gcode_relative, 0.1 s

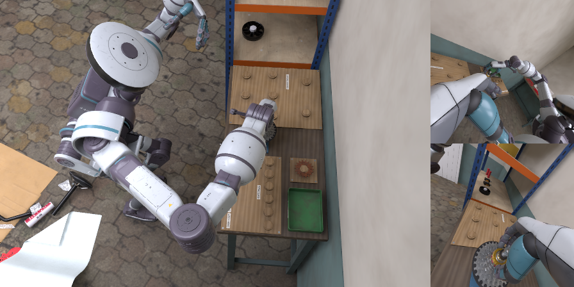R 640 33 951, -1 0 -100, 34 94 0, 38, tips 19 26 153, 34 85 154, 9 85 154. L 296 268 1151, -40 -86 -31, -91 35 20, 119, tips 21 14 152, 30 -130 154, 6 -130 154. Base. Camera 604 -826 2341, -9 47 -88, 99 14 -2

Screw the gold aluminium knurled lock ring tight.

T1 G91 G1 X0.8 Y-0.1 Z-0.3 A-0.3 B0.0 C-6.7 S23.5
